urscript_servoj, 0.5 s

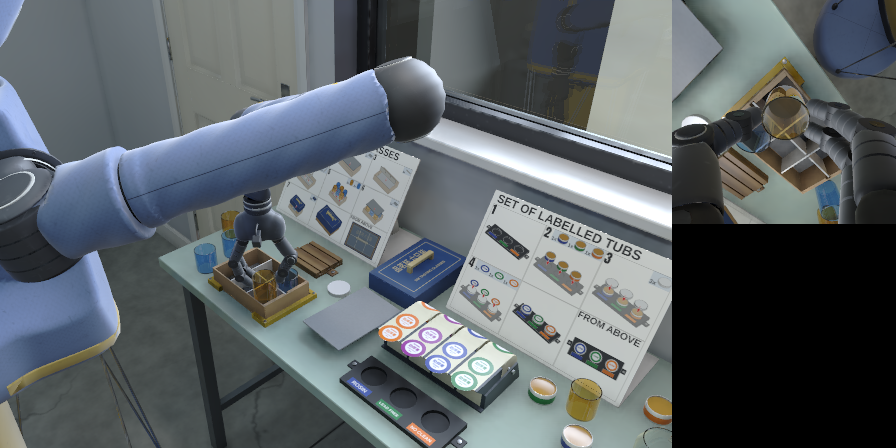R joints 109 26 -115 135 -67 0 51, 507 -67 100, 0 -1 -100, -82 57 -1, 48, tips 0 -36 176, 15 35 178, -15 35 178. Torso joints 652. Base. Camera 37 -1097 931, 46 71 -53, 84 -55 -1
servoj([1.8943, 0.4522, -2.0013, 2.3589, -1.1779, 0.0072, 0.8865])
rq_move(175)
set_thumb([0.000, -0.036, 0.176])
set_index([0.015, 0.035, 0.178])
set_middle([-0.015, 0.035, 0.178])
set_torso([0.652])
set_base([0.000, 0.000, 0.0000])

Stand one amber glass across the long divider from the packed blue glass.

servoj([1.8540, 0.4434, -2.0329, 2.3452, -1.1628, -0.0500, 0.8736])
rq_move(200)
set_thumb([0.000, -0.026, 0.174])
set_index([0.015, 0.028, 0.176])
set_middle([-0.015, 0.028, 0.176])
set_base([0.000, 0.000, 0.0002])
